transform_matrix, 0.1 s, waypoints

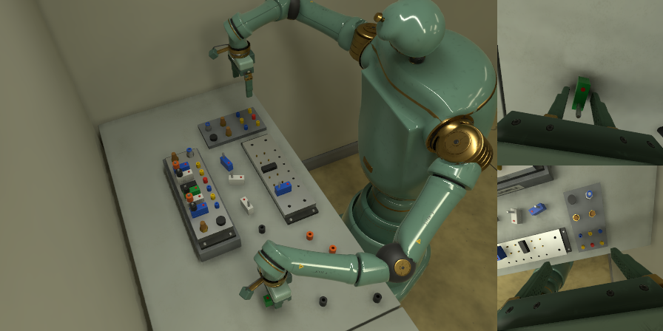R 463 -361 1032, 0 0 -100, 11 -99 0, 110. L 577 303 827, 0 0 -100, 10 -99 0, 40. Camera 722 759 1920, -15 -64 -75, -96 28 -5
right matrix: 0.994 0.113 -0.001 0.463 0.113 -0.994 0.000 -0.361 -0.001 0.000 -1.000 1.032; gripper: 0.110
left matrix: 0.995 0.102 -0.001 0.577 0.102 -0.995 0.000 0.303 -0.001 0.000 -1.000 0.827; gripper: 0.040

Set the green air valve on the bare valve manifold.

right matrix: 0.994 0.112 0.001 0.462 0.112 -0.994 0.000 -0.361 0.002 0.000 -1.000 1.032
left matrix: 0.995 0.105 -0.004 0.577 0.105 -0.995 0.000 0.303 -0.004 -0.001 -1.000 0.828; gripper: 0.000
